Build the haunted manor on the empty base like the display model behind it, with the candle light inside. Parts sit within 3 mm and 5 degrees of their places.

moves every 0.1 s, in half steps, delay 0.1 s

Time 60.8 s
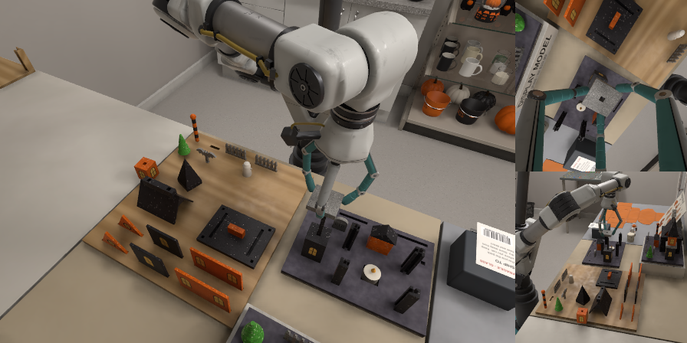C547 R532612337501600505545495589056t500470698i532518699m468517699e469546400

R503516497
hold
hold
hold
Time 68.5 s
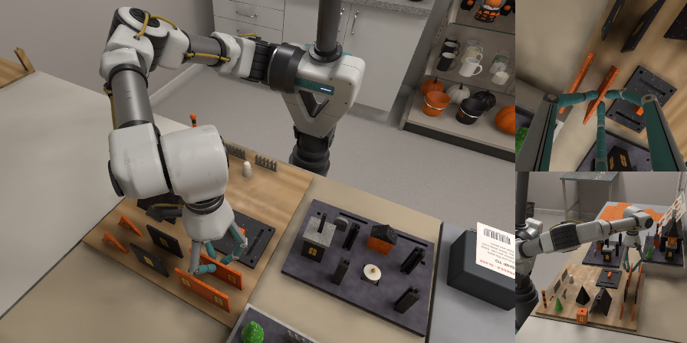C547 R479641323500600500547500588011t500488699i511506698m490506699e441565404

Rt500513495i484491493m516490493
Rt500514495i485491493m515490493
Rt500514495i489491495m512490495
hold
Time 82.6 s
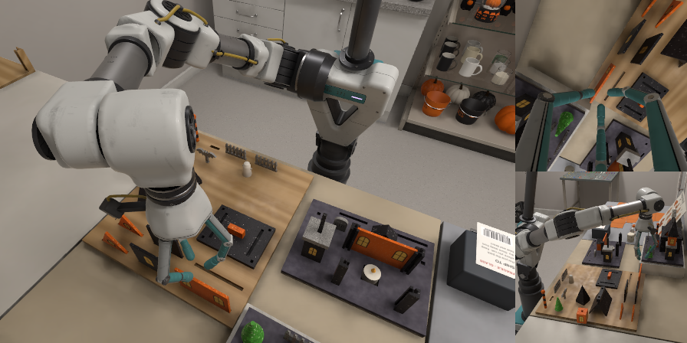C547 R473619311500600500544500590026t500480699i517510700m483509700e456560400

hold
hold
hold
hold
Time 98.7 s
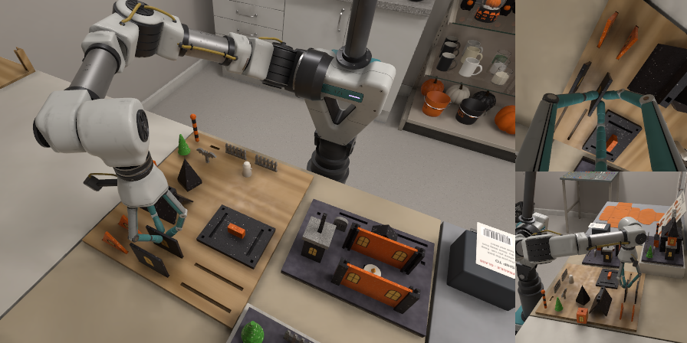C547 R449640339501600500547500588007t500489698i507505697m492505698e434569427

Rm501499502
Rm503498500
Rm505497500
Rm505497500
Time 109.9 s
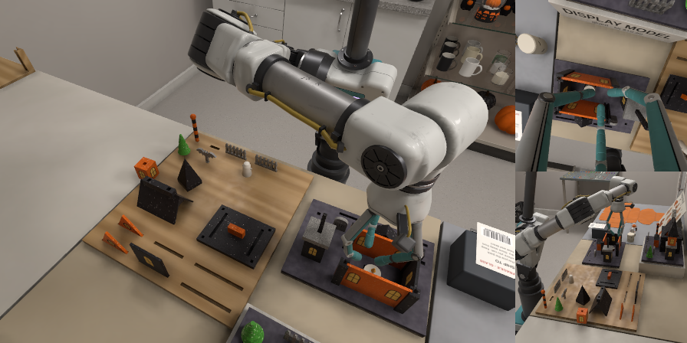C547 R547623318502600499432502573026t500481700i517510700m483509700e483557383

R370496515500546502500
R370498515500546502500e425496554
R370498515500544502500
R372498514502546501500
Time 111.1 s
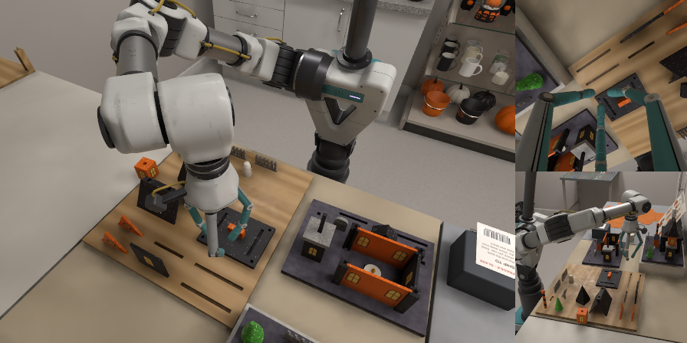C547 R480623324501600500505500600026t500481700i517510700m483509700e449559409

R369512513500546502500
R373520514500544502500
R380526514500542502500e475520523
R404534512500534502500e479522514
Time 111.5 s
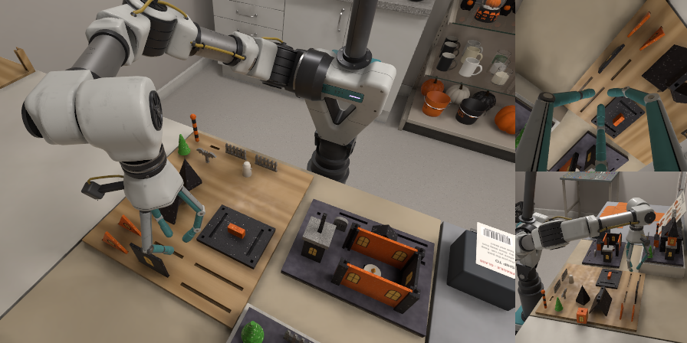C547 R460625326501600500528500596026t500481700i517510700m483509700e443562415

R432536507500524502500
R464526505500514502500
R484514502
hold
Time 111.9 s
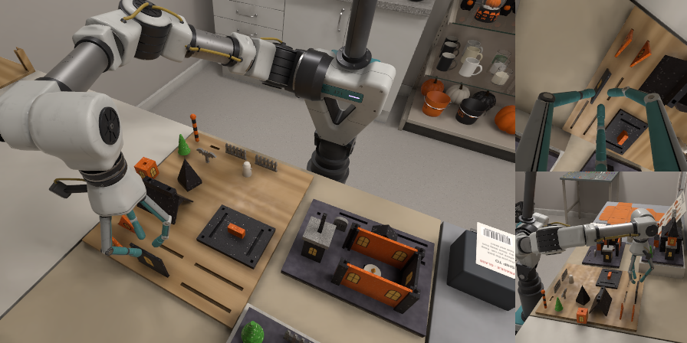C547 R444632328501600500546500589026t500481700i517510700m483509700e440565417

hold
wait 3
R506496500
hold
R506496500
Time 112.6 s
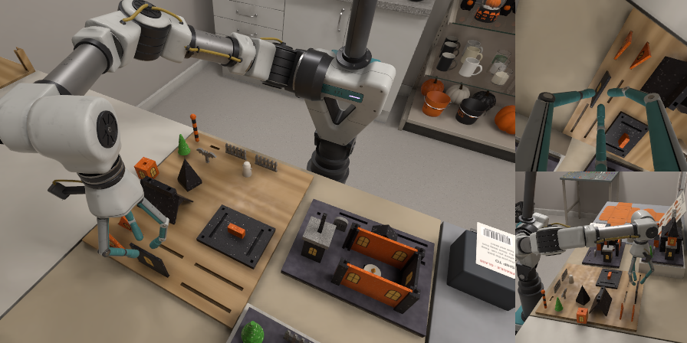C547 R443632328500600500547500588026t500481700i517510700m483509700e440565417

hold
hold
R502516501
R502534501t500503500i497498500m503498500
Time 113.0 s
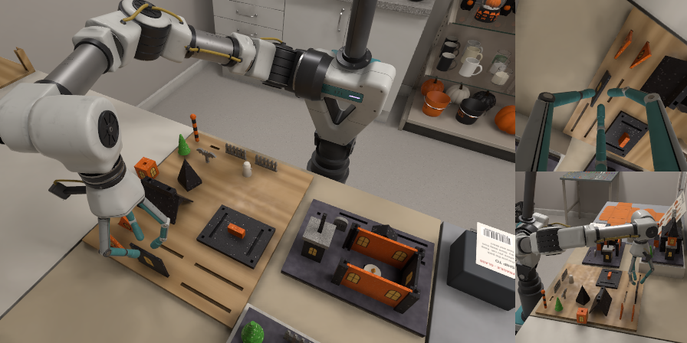C547 R443632328500600500547500588026t500481700i517510700m483509700e440565417

R500546502t500505500i495497500m505497500
R500546502t500505500
R502530501t500504499i495497498m506497498
Rt500501500i499499500m501500500
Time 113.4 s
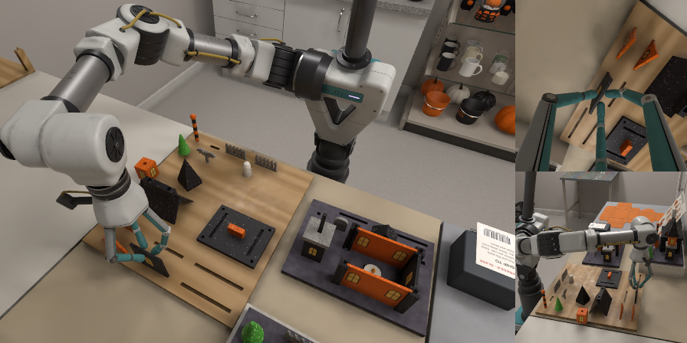C547 R443639328500600500547500588016t500485700i513508700m487507700e438568417

hold
Rt500502501i499500501m501500501
Rt500505500i496498500m504497500
Rt500505500i495497500m505497500
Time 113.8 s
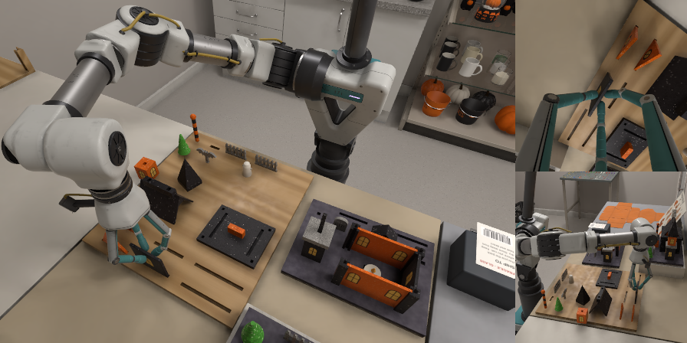C547 R443641328500600500547500588012t500488700i511506700m490506700e438569417

Rt500501500i496497500m501499500
Ri495497500
Ri495496499
Rt500505498i496497498m504497498
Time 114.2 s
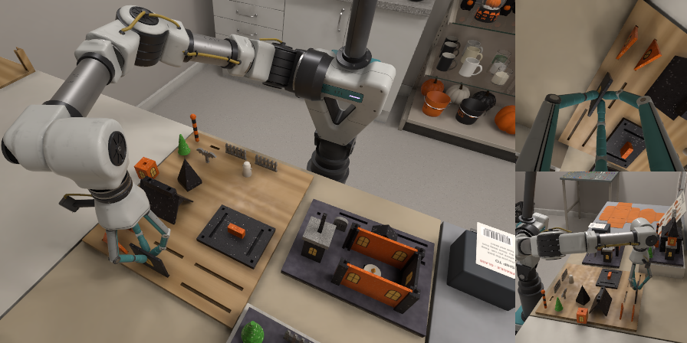C547 R443641328500600500547500588007t500488700i506505700m491505700e438569417

Rt500511496i491493495m511493495
Rt500516494i484490492m518490492
Rt500517494i482488491m518489492
Rm516489493
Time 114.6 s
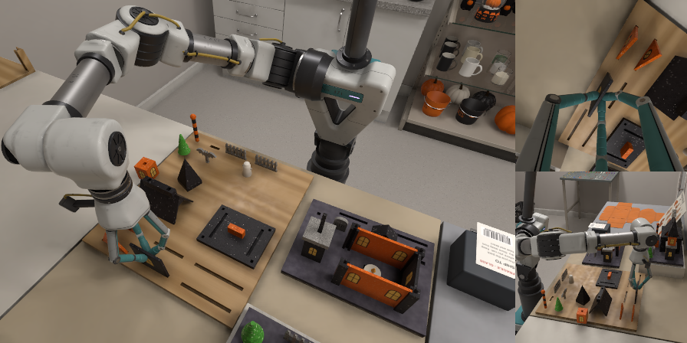C547 R443641328500600500547500588002t500490699i504504699m495504698e438569417

Ri483487491
hold
hold
R502484501
R502470501
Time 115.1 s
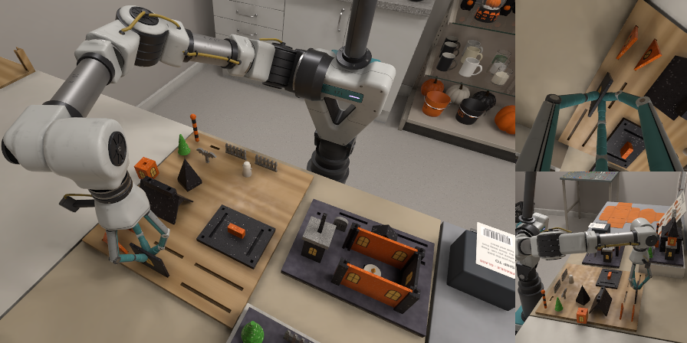C547 R443641328500600500547500588002t500491699i504504699m495504699e438569417

R504450501
R508440500500498502500
R529432501500488502500
R556432500500476500500i484487491m515488492
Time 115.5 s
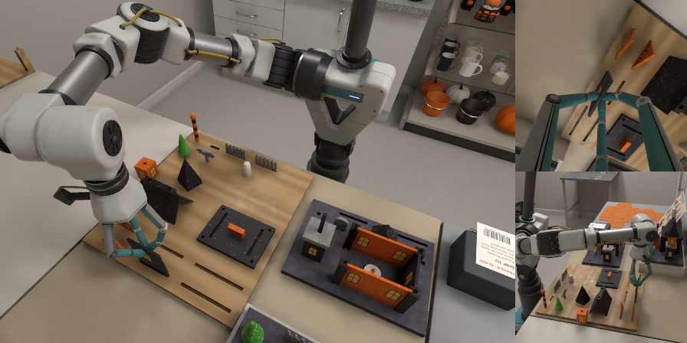C547 R443635328500600500547500588002t500491699i504504699m495504699e439567417

R583434501502464500500
R599436501502456500500e529470482
R610438501501452498500e530470482
R614440502501452498500
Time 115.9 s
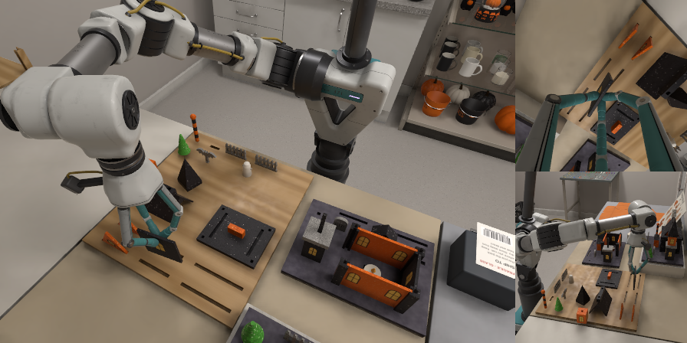C547 R452625328500600500534500594001t500490699i504504699m495504699e443562416

R614442502501452498500
R612444502503452497500
R612444502503450497500i485486492m514488493
R612446502501450498500
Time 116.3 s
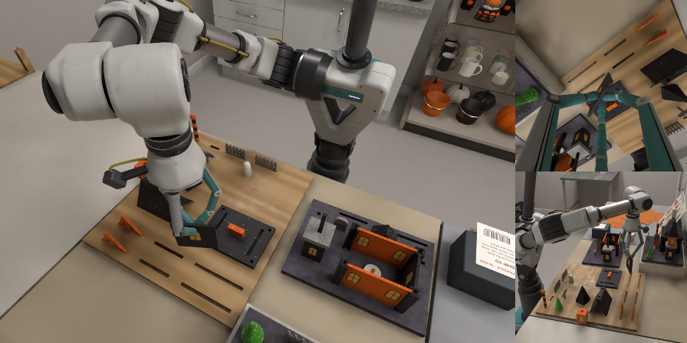C547 R472615328501600502504498600001t500490699i504504699m495504699e449556412

R612446502501450496500
R612448500501450496500e546478470
R612448500501452496500e551478464
R612450500501452498500
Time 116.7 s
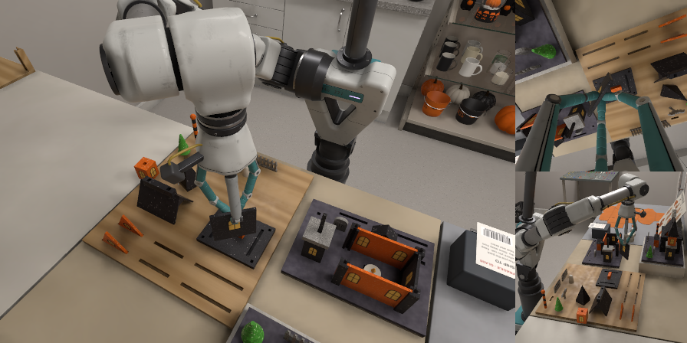C547 R491606328502600503475498597001t500490699i504504699m495504699e456553407

R614452502501452496500
R612458502501450496500
R612464502501450496500
R612470502499450496500
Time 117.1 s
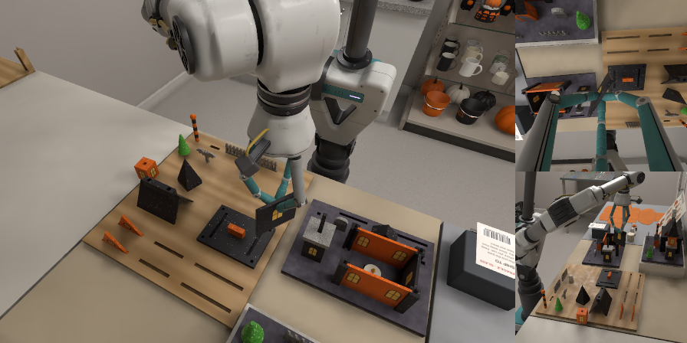C547 R509598329503600504449498586001t500490699i504504699m495504699e465549401

R614480502499452496500
R614490502499452496500e555498465
R612510500501452496500
R608532501501452496500
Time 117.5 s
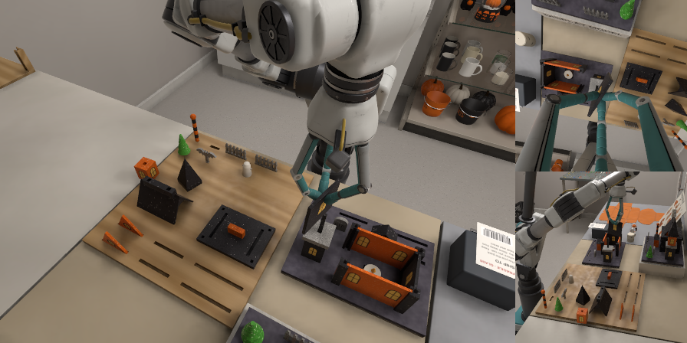C547 R525594329504600505429499570001t500490699i504504699m495504699e475548395

R591566501501460496500
R570592501499470496500
R544596501499482496500
R523580502t501516494i485486492m513488494
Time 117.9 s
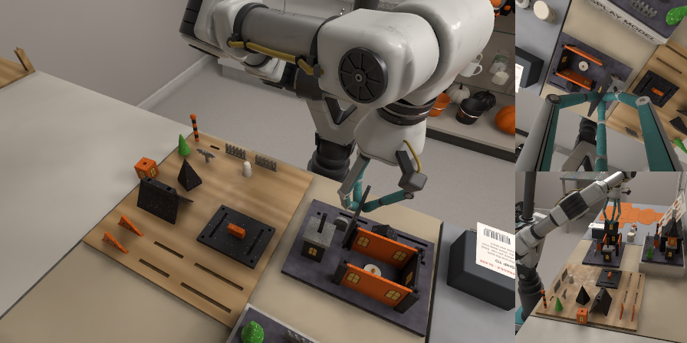C547 R543603329504600507412500548001t500490699i504504699m495504699e481551388

R509548504500496498500
R505522503
hold
hold
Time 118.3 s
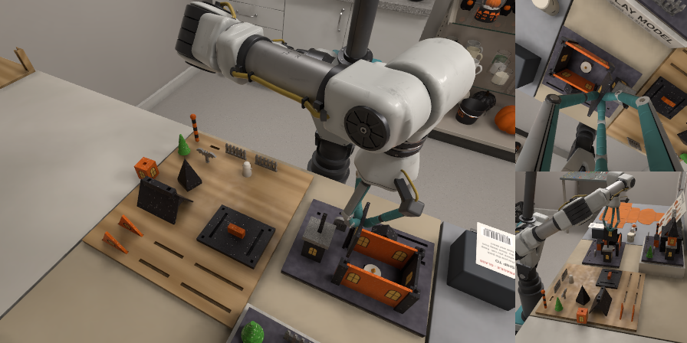C547 R546614329505600506410502544001t500490699i504504699m495504699e479556386

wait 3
R500500500
hold
hold
Rt501517494i486485492m512488494
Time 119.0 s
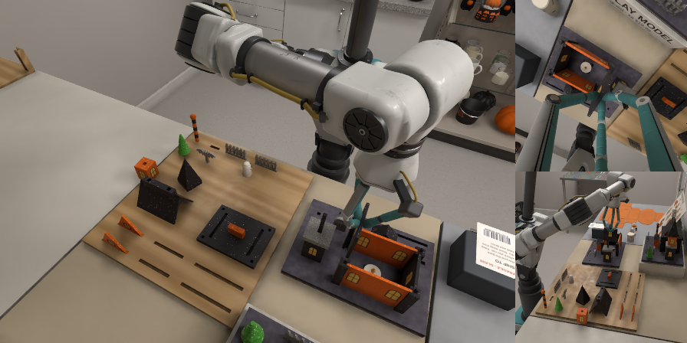C547 R546614329505600506410502544001t500490699i504504699m495504699e479556386

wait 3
R502502501500498500500
R502504501
R502508501t501517493m511489494
R502510500e500500500
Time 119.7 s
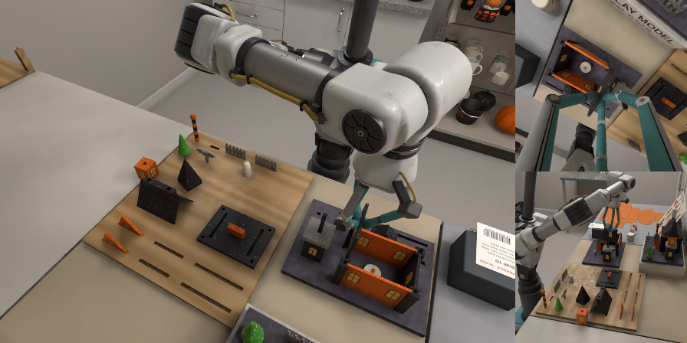C547 R546615329505600507410502544001t500490699i504503699m495504699e478556386

R501508496e501502498
R501506498499500502500
R505506503493500504500
R507506511489500505500
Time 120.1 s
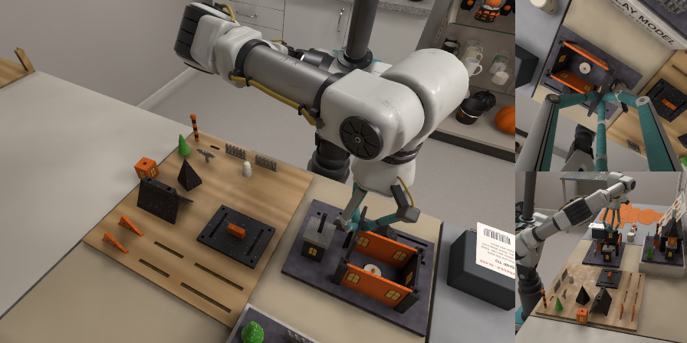C547 R545616329505600507410502544001t500490699i504503699m495504699e479556386

R507508513489500505500
R507508511491500504500
R506508507t501517494
Rt501517494m510489494
